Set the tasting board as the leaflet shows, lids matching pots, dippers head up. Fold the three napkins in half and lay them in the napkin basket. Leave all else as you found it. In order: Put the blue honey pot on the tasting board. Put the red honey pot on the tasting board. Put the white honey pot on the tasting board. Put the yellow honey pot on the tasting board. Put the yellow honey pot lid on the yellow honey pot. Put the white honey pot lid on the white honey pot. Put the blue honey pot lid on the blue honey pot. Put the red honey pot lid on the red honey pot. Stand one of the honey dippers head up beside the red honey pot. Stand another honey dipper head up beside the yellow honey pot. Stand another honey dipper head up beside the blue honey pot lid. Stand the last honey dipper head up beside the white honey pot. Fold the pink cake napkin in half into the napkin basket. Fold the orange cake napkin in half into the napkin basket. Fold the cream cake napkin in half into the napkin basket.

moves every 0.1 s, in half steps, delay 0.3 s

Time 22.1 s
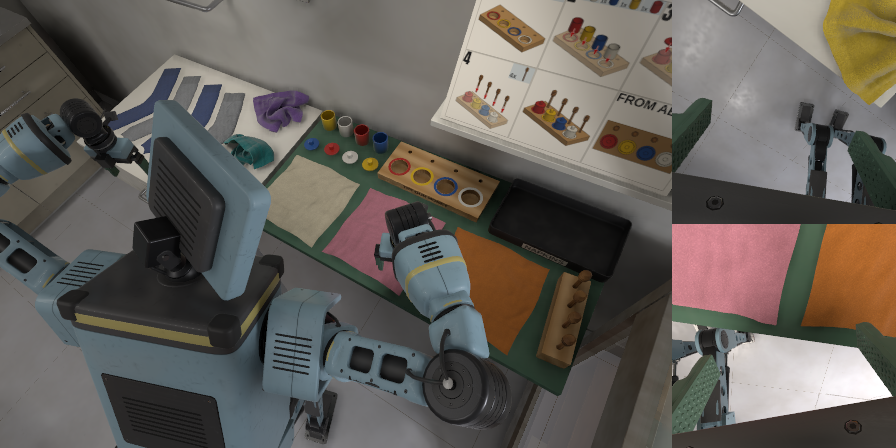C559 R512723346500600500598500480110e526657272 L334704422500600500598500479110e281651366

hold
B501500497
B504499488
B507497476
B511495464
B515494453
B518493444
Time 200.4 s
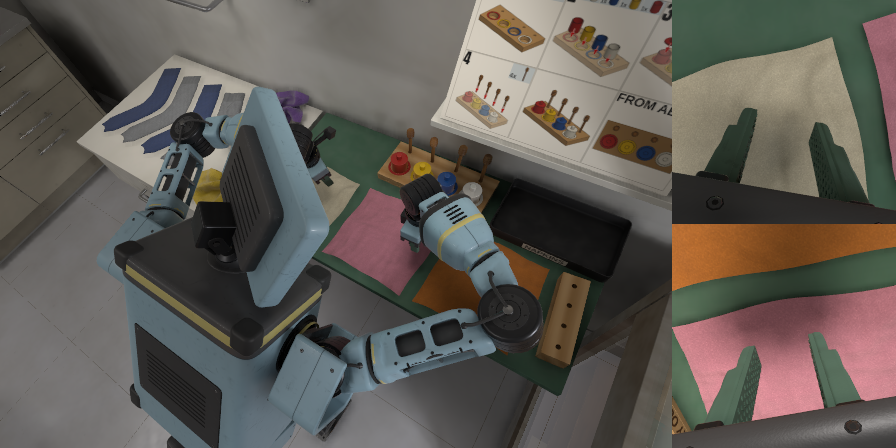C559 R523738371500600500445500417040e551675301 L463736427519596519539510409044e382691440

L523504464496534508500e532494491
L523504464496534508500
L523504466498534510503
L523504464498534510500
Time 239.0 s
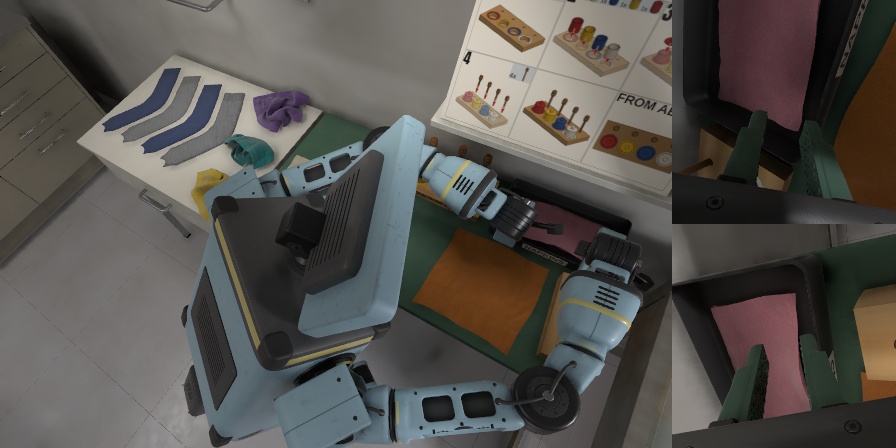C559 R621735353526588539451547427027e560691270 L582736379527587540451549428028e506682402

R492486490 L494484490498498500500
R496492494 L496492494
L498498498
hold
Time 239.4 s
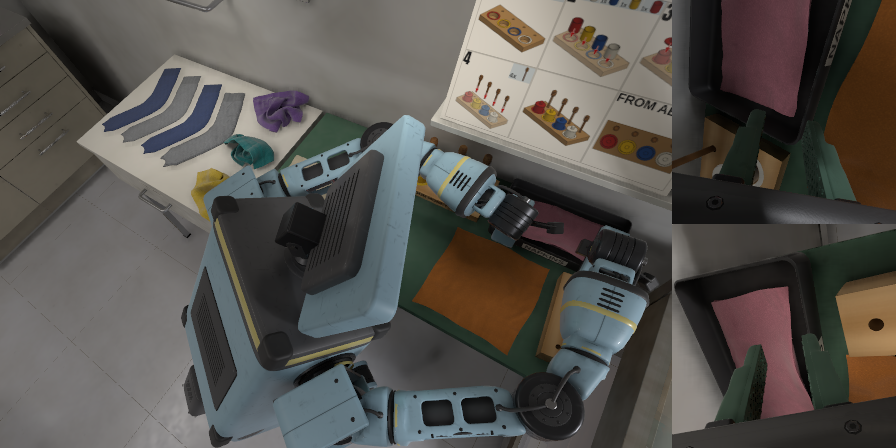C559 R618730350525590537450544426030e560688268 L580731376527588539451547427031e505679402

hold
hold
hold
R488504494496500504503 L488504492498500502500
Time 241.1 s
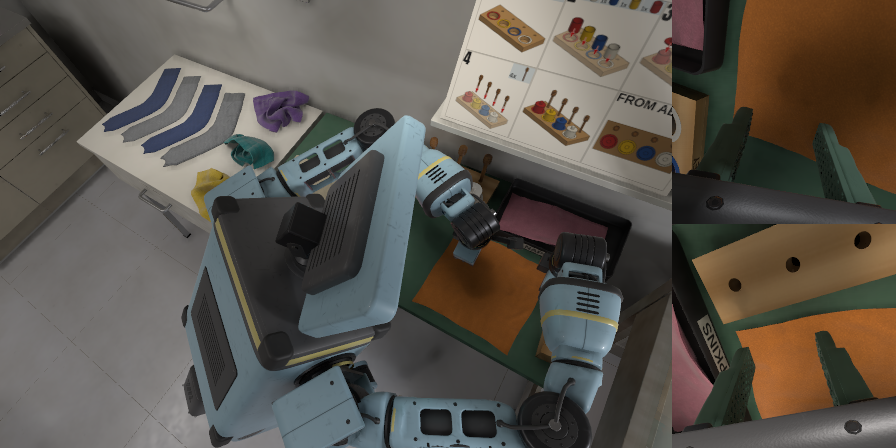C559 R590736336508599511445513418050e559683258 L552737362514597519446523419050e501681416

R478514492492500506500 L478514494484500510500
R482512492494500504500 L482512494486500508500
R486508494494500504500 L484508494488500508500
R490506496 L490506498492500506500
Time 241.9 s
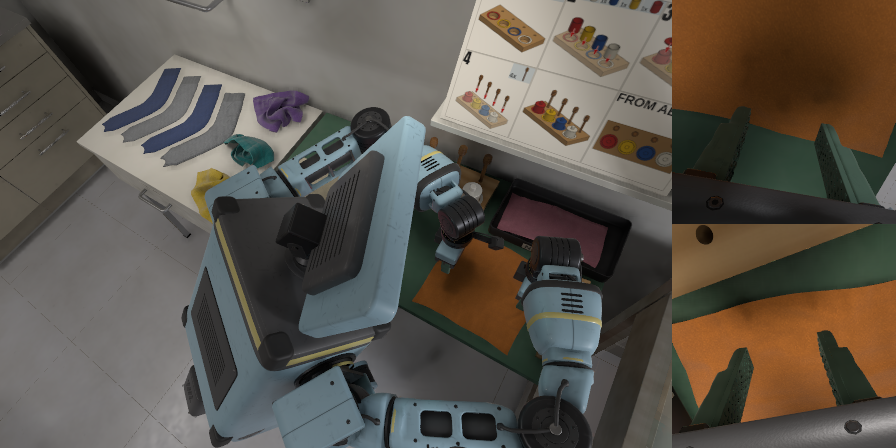C559 R580740332500600500444500417053e559684258 L541741359500600499444499417053e499688423

R500508500 L500508500
R500518500 L500518502
R500528498 L502528502
R500534498 L502532502
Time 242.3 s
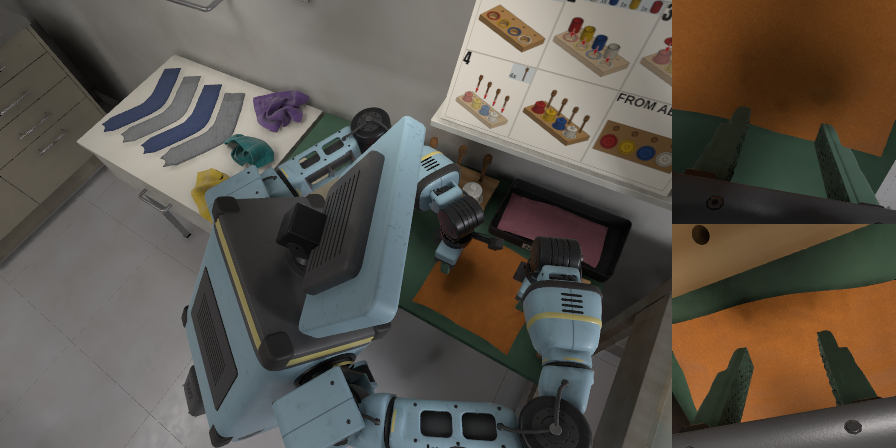C559 R580740332499600500444499417053e559684259 L541741358500600499444499417053e499688423

R500536498e502510500 L502536500e500514502
R500534498 L502536502e500514502
R500526498 L502526502e502510498
R500518498 L500518500
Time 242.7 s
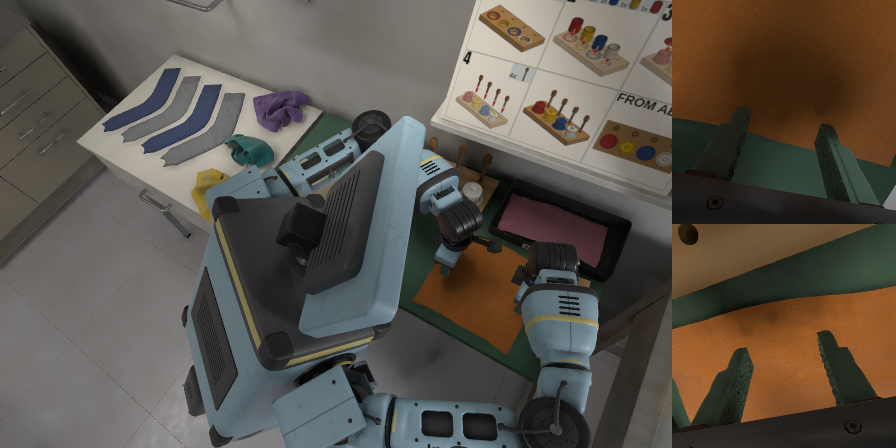C559 R580747331499600500444499417053e559687258 L541747358499600499444499417053e500692423

R500508500 L500508500
hold
R500500500
hold
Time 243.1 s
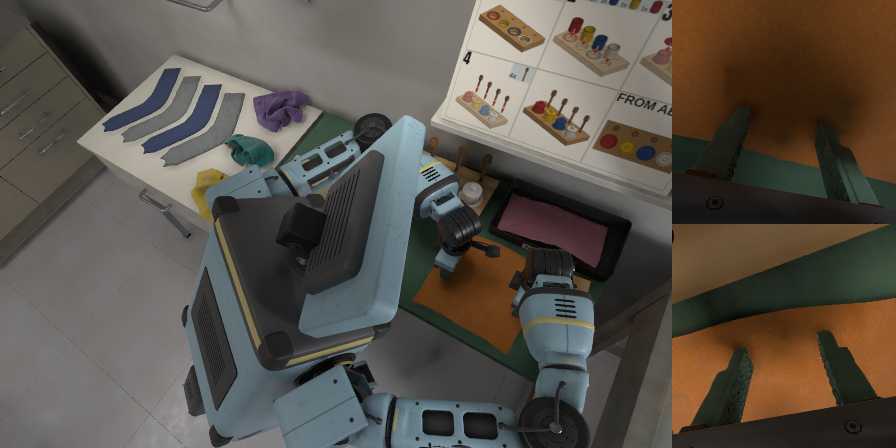C559 R580752331499600500444499417053e559688258 L541752359499600499444499417053e500694423

hold
R500502500 L500502500
R500506500 L500506500
R500508500 L500508500
R500508500 L500508500
R500508500 L500508500
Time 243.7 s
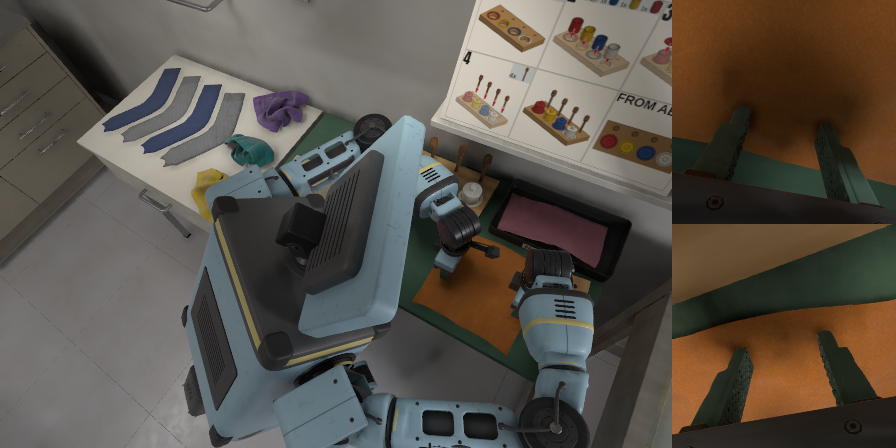C559 R580752331499600500444499417053e560689258 L541753359499600499444499417053e500694423

R500508500 L500508500
R500508500 L500508500
R500510500
hold
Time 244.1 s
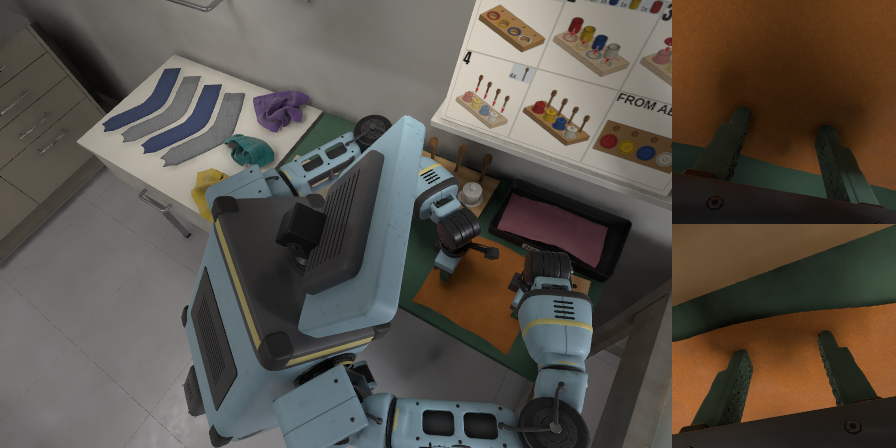C559 R580754331500600500444500417053e560690258 L541754359500600499444499417053e500695423

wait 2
R500508500
L500508498498500502500
R500508500500500500500
L500506500
R500508500500500500490 L500506500500502500490
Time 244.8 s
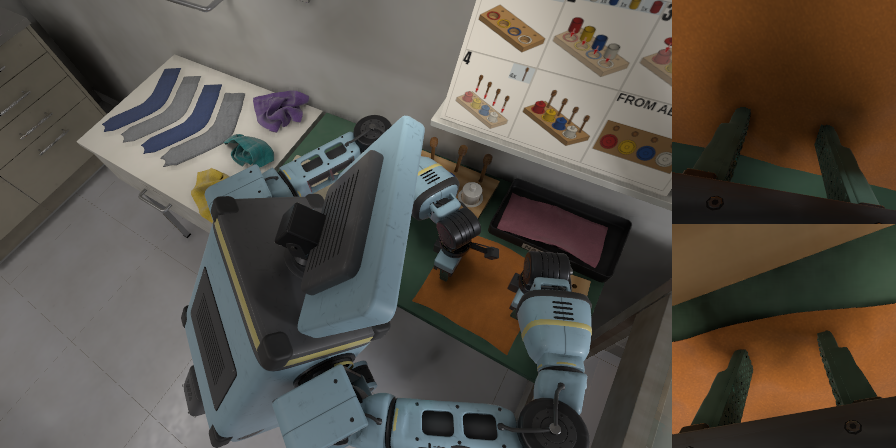C559 R580754331500600500444500417053e560690258 L541754359500600499444499417053e500695423

R500508500500500500490 L500508500498502500490
R500506500 L500508498498500502494
R500506500500500502504 L500506500500500502503
R500508500500500502497 L500506498500500502497
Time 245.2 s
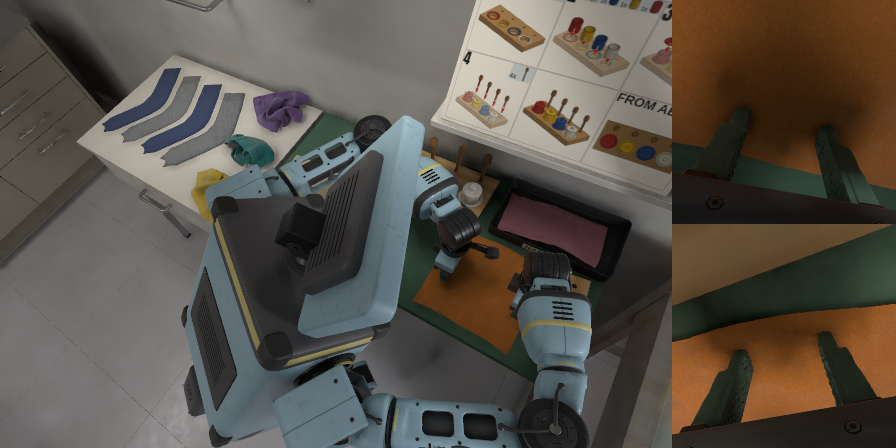C559 R579754331500600500444500417044e560690258 L541754359500600499444499417044e500695423

hold
L502508502498500500500
L500508500
R500508500498500500490 L500508500498500500492
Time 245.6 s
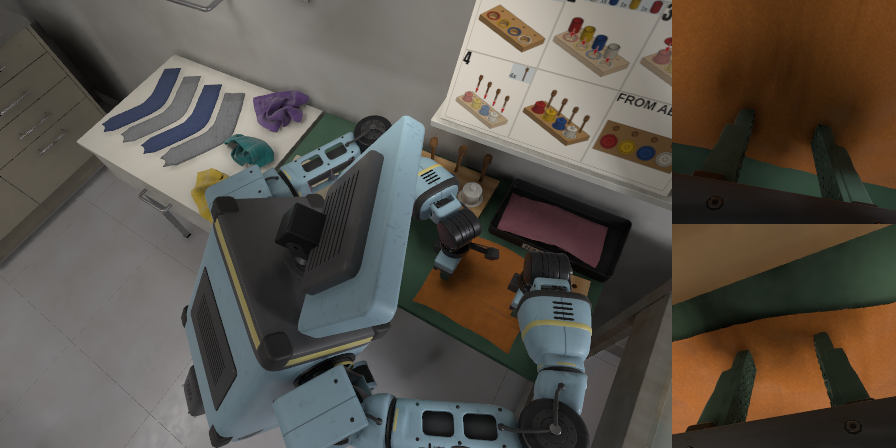C559 R579754331500600500444500417041e560690258 L541754359499600499444499417041e500695423

R500508500498500500490
R500508498500500500503
L498506498
R500508498500500502493 L498506498500500502494
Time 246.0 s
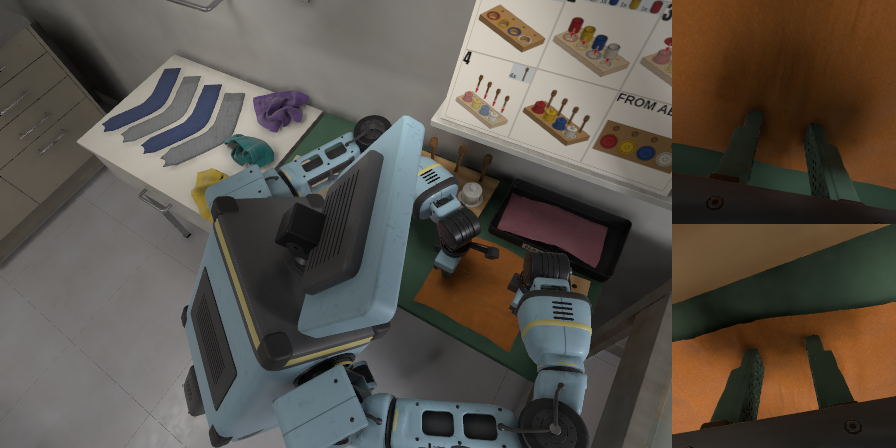C559 R580754331500600500444500417031e560690258 L542754359500600498444499417033e500695423

R500510498 L498508498
hold
R500508498
R500508498498500500493 L500508498498500502494
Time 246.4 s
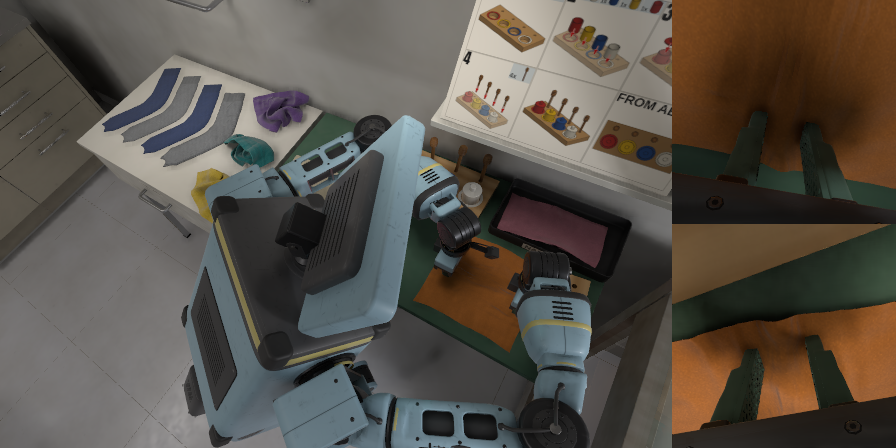C559 R580754331500600500444500417028e560690258 L542754359499600499444499417028e500695423

hold
hold
L498506498
R500508498500500500494 L498506498498500500493
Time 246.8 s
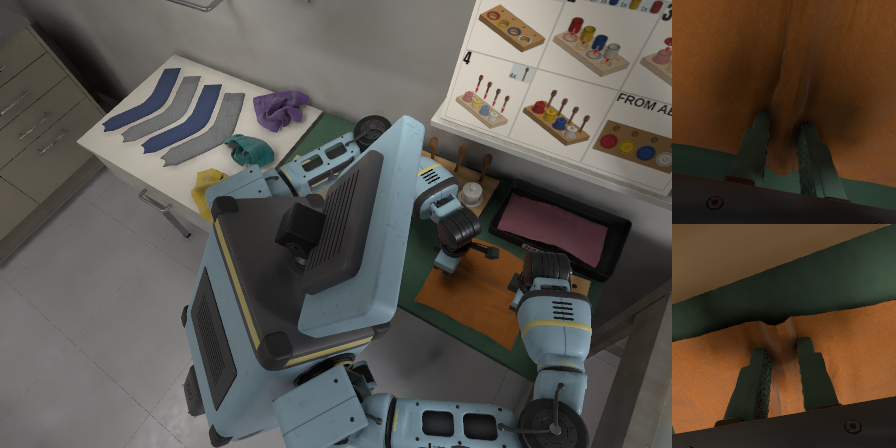C559 R579754331500600500444500417021e560690258 L542754359499600499444498417022e500695423

L500508498
hold
hold
R500508500500500502494 L498506498500502502494
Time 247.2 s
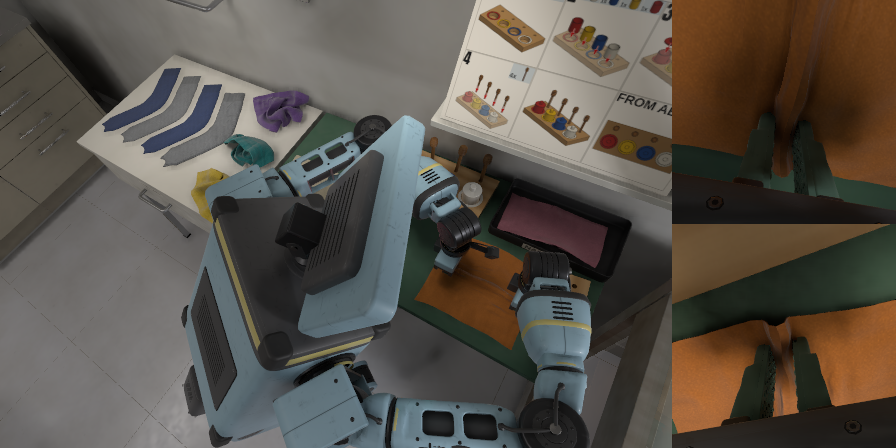C559 R579754331501600500444501417015e560690258 L542754359500600498444498417015e500695424

hold
L500508498
hold
R502508500498500500497 L500508498498500500497
hold
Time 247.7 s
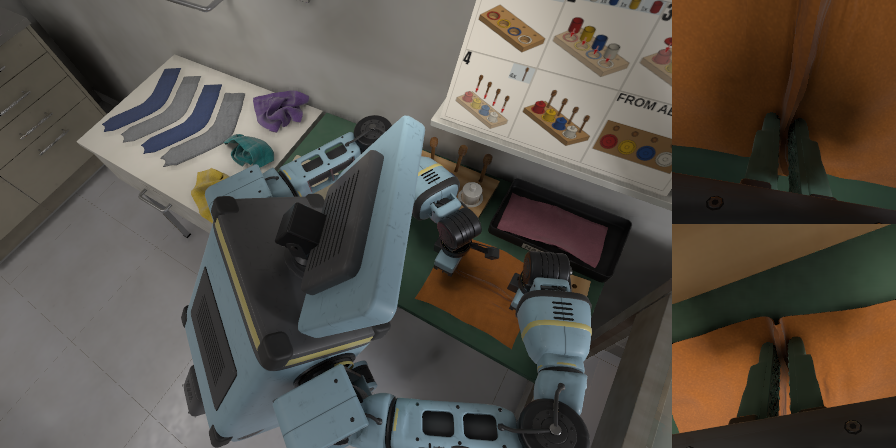C559 R579754331500600500444500417009e560690258 L542754359499600499444499417009e500695423

R500510498500500500505 L498506500500500502504
R500508498 L498508500500500502500
R500508498500500500495 L500508500500500500495
hold
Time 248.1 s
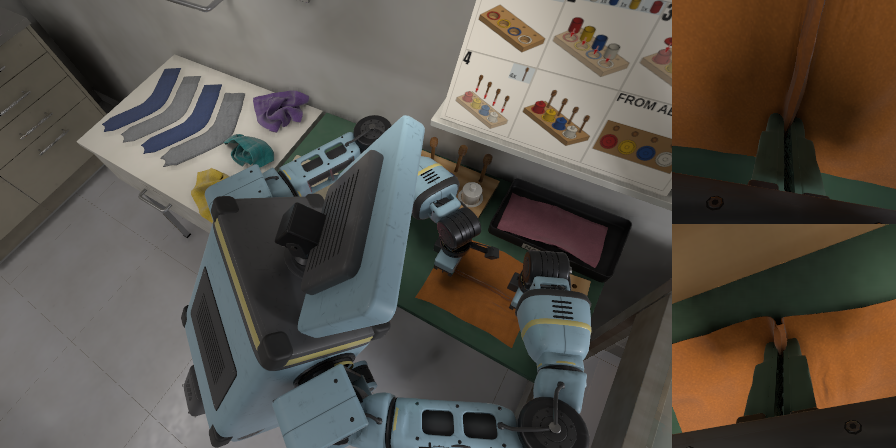C559 R579754331500600500444500417004e560690258 L541754359499600498444498417004e500695423

hold
hold
R500510498 L500506500
hold
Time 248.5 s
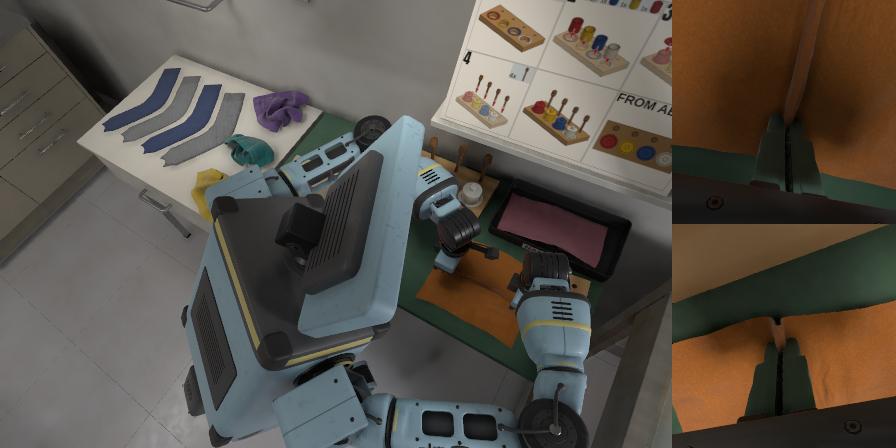C559 R579754331501600501444501417002e560690258 L542754359500600499444499417002e500695423

L500508500
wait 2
R500500498 L500498500
R500488498498502502500 L500486500502502500500
R500472500 L500472500504502498500
R500460500500502500500 L498460498504502496500
R500456500500502500500 L500458500504502496500
R500456500500504500500 L500458500506502498500
R500456502 L502458500506502498500
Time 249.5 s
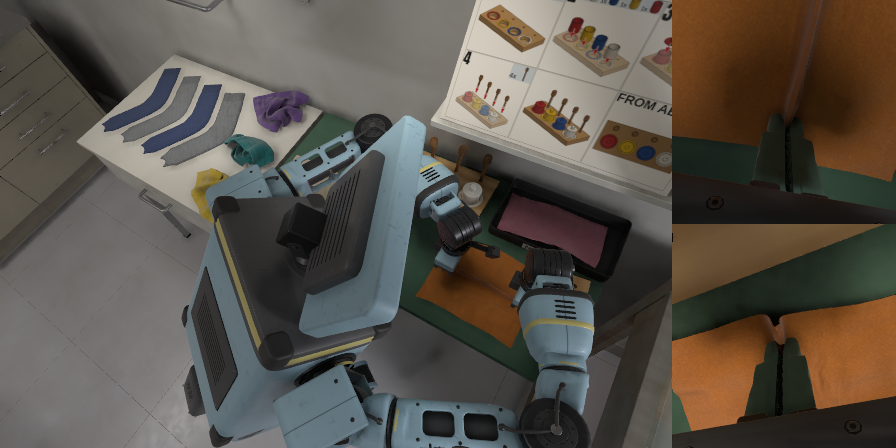C559 R579749331500600500443500418002e559688258 L541749359501600500443501418002e500692423

R500458502500502500500 L502458500506502496500
R502458504502502498500e496476502 L502458504510502494500e500466492
R504458504e496476500 L502460506512500492500e496460488
R504458504502500498500e496478504 L502458506514500490500
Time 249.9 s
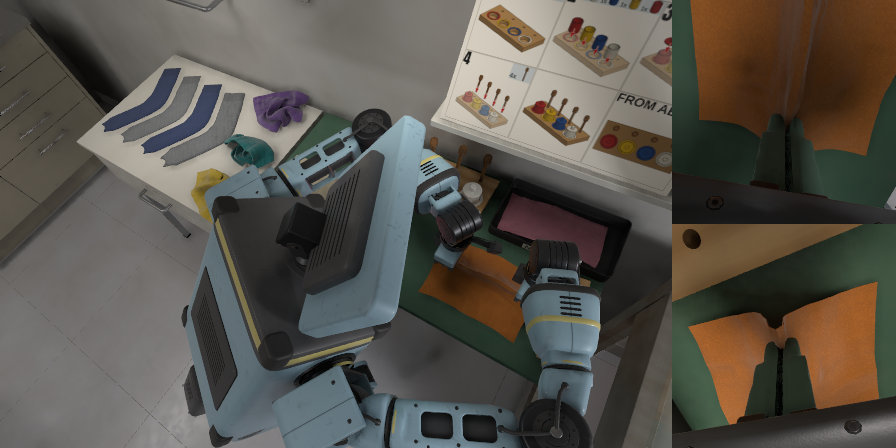C559 R579739331500600500442500419002e559684258 L542740359504600505442506419002e500687421

R502458506 L504458504514500490500
R504458506504500498500 L504458504514500492500
R504460504504500498500 L504460506512500492500
R504462504 L504462506512500492500
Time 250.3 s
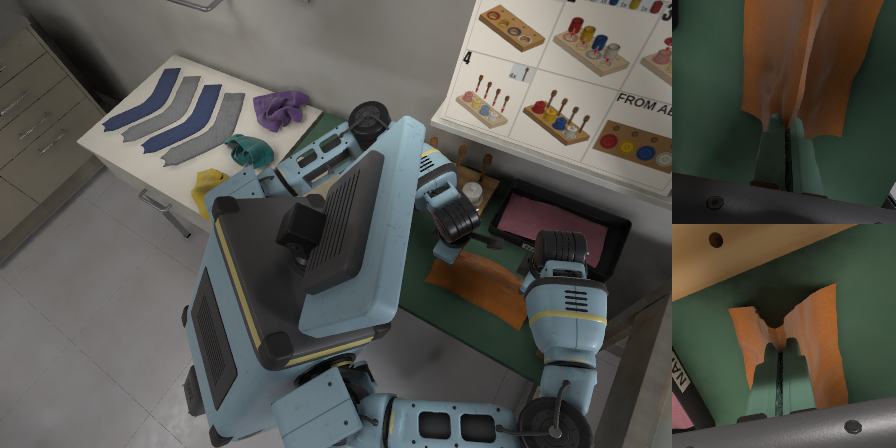C559 R580730332501600502441502419002e558679258 L542731360510598514442517420002e499678419

R502466506502500498500 L502466504510500492500
R502476504 L502474504508500494500
R502482502 L500482502506500496500
L500490500504500498500
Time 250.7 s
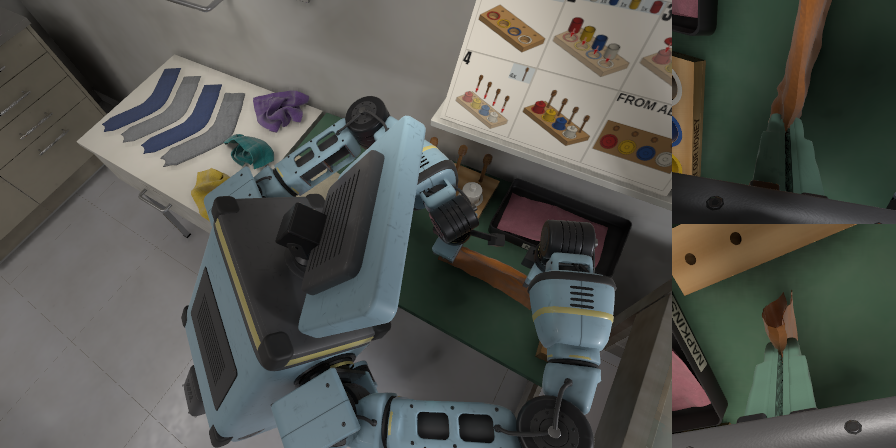C559 R581722333503600504441505419002e557676259 L543723361516596522444528422002e499672416

R500496500
hold
hold
hold
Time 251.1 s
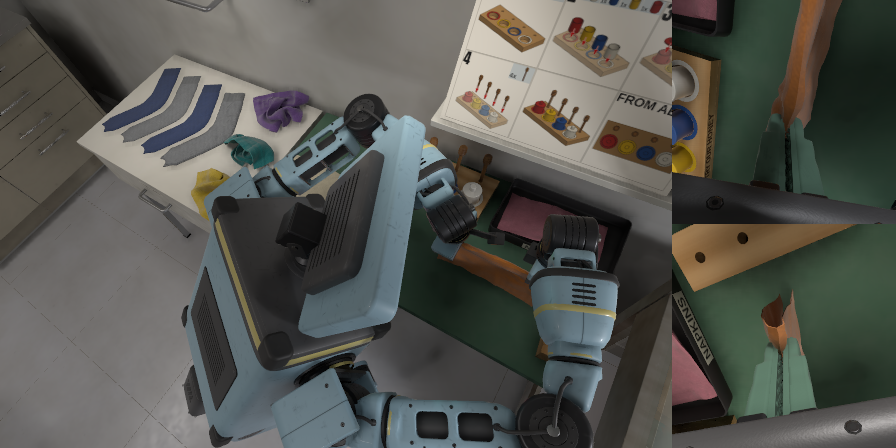C559 R581720334503600504441505419002e557675259 L543720361518595525444531423002e498670415

hold
hold
hold
hold
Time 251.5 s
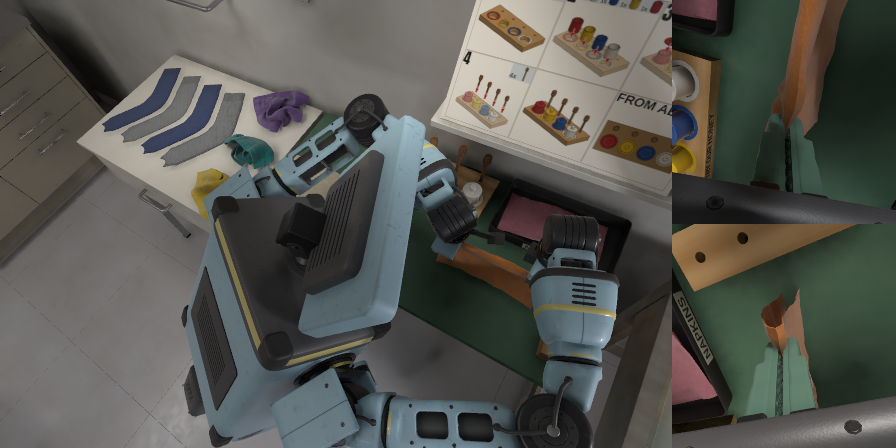C559 R581720334503600504441505419002e557675259 L543720361518595525444531423002e498670415

hold
hold
hold
hold
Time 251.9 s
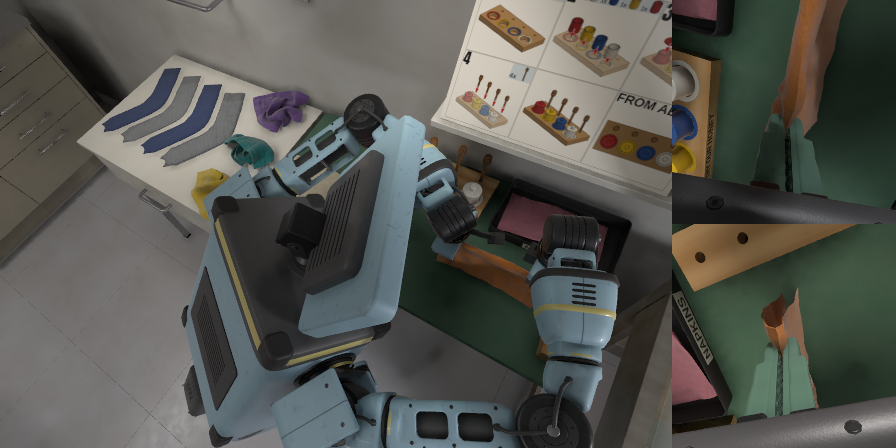C559 R581720333503600504441505419002e557675259 L543720361518595525444531423002e498670415

hold
R508498506504500498500 L508498506504500498500
R518496514508498494500 L518494512510498494500
R528492519512498492500 L528492517514498490500
R534490523514498490500e500498504 L534490521516498488500
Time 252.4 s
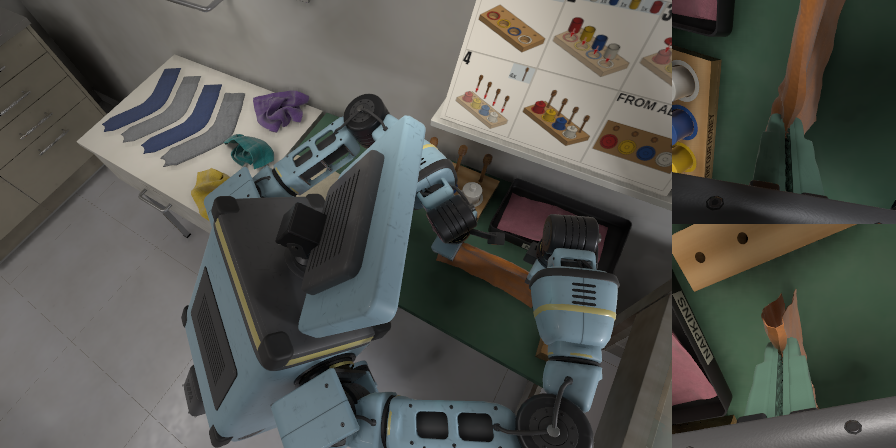C559 R581720334503600504441505419002e557675259 L543720361518595525444531423002e498670415

R539490527516498490500e500498504 L536490523518498488500
R539488527516498490500 L536488523518498488500
R537488527516498490500 L534488523518498488500
R537490525516498488500 L534488523518498488500
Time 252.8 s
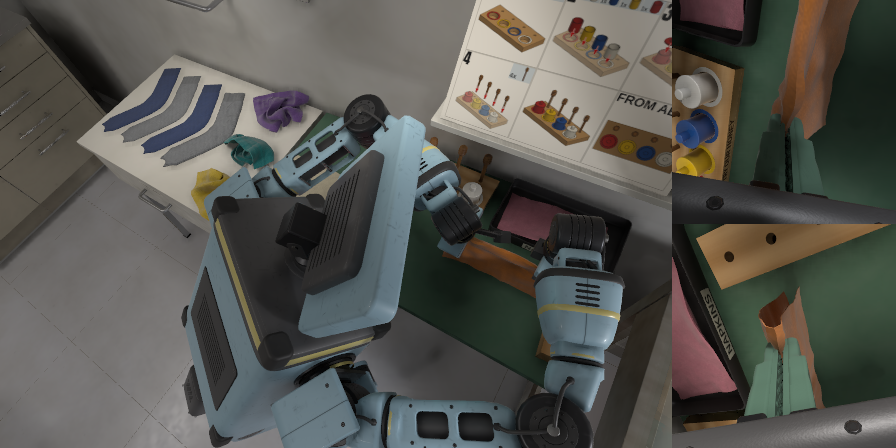C559 R588718338509599513443516419002e557675260 L550718365524590535448543426002e499668412

R539492525516498488500 L536490521518500488500
R540494521516500490500 L538492519516500488500e502490482
R542498519518500488500 L542496517514500490500e504494480
R542500515520500488500 L542498515512500492500e506500480
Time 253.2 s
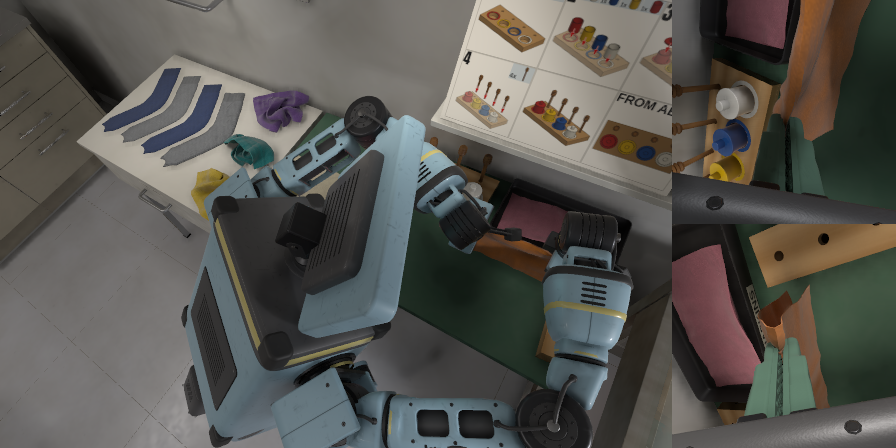C559 R596715344517596524446530421002e558677261 L557716370531583547453556432002e499666409

R542500513518500488500 L542500515512500492500
R542498515518500488500 L542500515512500492500
R542500515518500488500e502510494 L542500515512500492500
R542502515520500488500 L542500513510500492500
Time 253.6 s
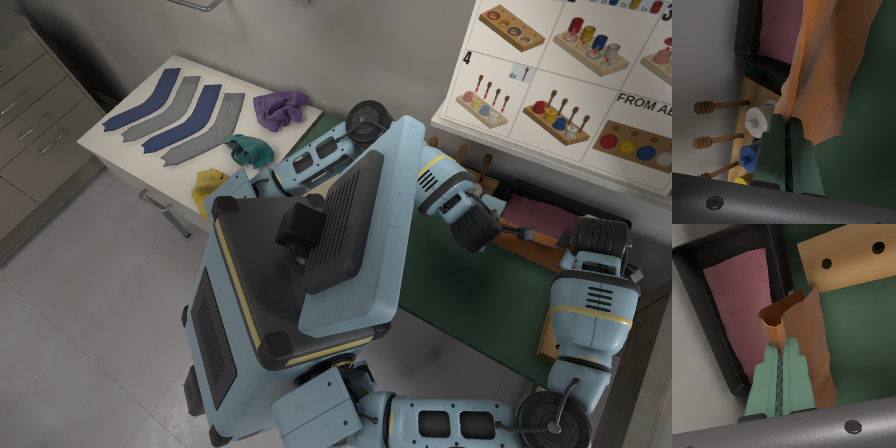C559 R605715348525590537449544426002e558680260 L566715374537575555458566438002e501666404

R540500515520500486500 L540500515510500492500
R538502517518500488500 L538500517510500494500
R538500521518500488500 L536498521508500494500
R534500523518500488500 L534500521506500494500
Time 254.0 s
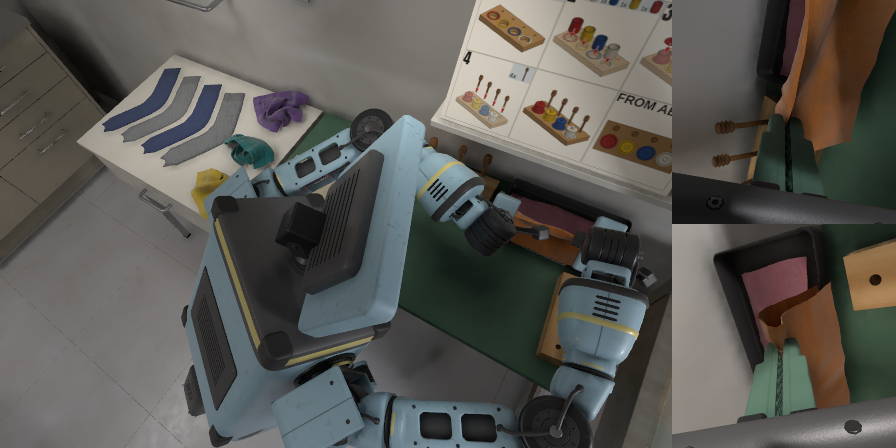C559 R615715351534580549455560434002e559683259 L576716378541568561462574444002e502668400

R530500519518500488500 L532500519506502496500
R528502515516500490500 L528500515506502496500
R522500512512500492500 L520500512506500496500
R514500510508500494500 L514500508
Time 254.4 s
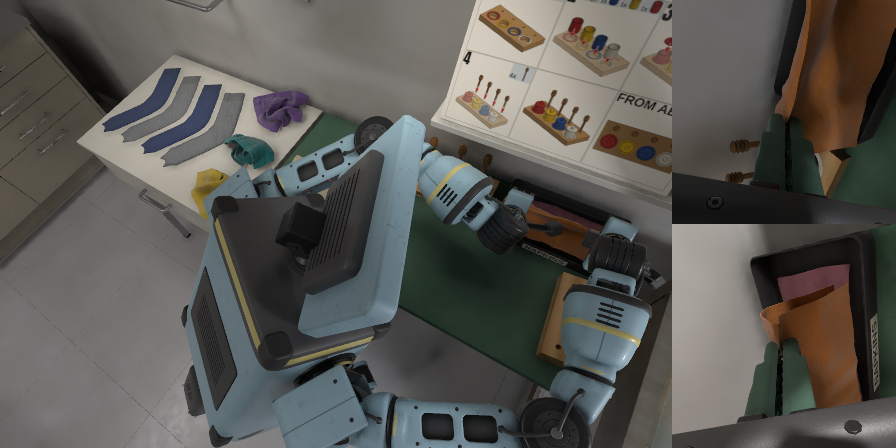C559 R622715355539571558460570441002e560688260 L583716382543563564465577447002e504671398

R508500506 L508500504
hold
R500500500 L500500500
hold
